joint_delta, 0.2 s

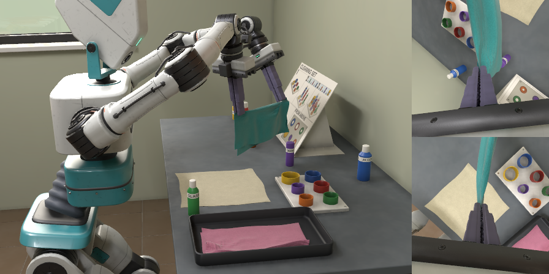R joints 125 18 -94 82 -62 93 27, 465 -27 247, 14 11 -98, 63 -77 1, 2. L joints 117 28 -97 65 -64 76 -103, 623 110 246, 32 -39 -87, -55 67 -50, 2. Torso joints 214. Base. Camera 226 -1472 654, 9 94 -32, 99 -10 -2

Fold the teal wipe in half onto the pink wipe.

R500501500500501501500499 L501498499500498499502503 B500500470
